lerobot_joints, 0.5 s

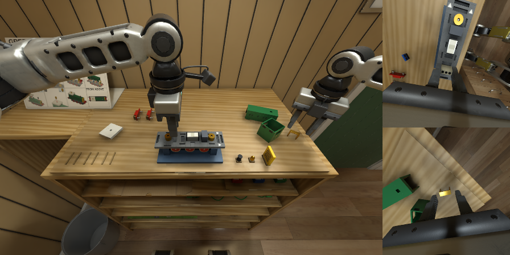R joints 94 65 -95 94 91 -88 -116, 455 -361 60, 0 0 -100, -57 -82 0, 43. L joints 93 24 -82 105 95 -98 -8, 391 46 123, 0 0 -100, -100 0 0, 25. Torso joints 397. Base. Head 0 45. Camera 121 0 393, 71 0 -71, 0 -100 0
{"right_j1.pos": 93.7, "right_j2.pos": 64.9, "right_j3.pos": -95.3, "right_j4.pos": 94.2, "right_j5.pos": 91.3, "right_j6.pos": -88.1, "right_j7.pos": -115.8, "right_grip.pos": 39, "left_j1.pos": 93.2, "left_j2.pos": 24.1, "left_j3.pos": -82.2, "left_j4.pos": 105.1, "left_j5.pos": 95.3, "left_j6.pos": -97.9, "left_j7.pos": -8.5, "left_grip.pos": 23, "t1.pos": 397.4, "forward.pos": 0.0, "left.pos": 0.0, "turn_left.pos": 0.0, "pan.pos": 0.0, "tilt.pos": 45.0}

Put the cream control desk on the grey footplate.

{"right_j1.pos": 92.9, "right_j2.pos": 64.6, "right_j3.pos": -95.5, "right_j4.pos": 94.0, "right_j5.pos": 90.9, "right_j6.pos": -87.2, "right_j7.pos": -115.7, "right_grip.pos": 39, "left_j1.pos": 92.5, "left_j2.pos": 24.4, "left_j3.pos": -82.6, "left_j4.pos": 105.6, "left_j5.pos": 94.8, "left_j6.pos": -97.4, "left_j7.pos": -7.8, "left_grip.pos": 18, "t1.pos": 397.4, "forward.pos": 0.0, "left.pos": 0.0, "turn_left.pos": 0.0, "pan.pos": 0.0, "tilt.pos": 45.0}
